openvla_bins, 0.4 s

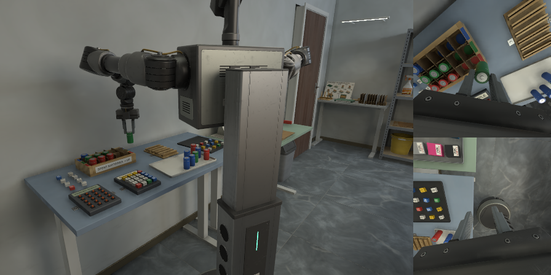R 280 -117 1487, -1 96 29, 91 13 -38, 42. L -417 -33 1350, 0 96 30, 100 -2 7, 32. Base. Camera 545, 1 -96 -30

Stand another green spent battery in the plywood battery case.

128 128 128 128 128 128 97 72 144 119 128 128 128 46 128 128 128
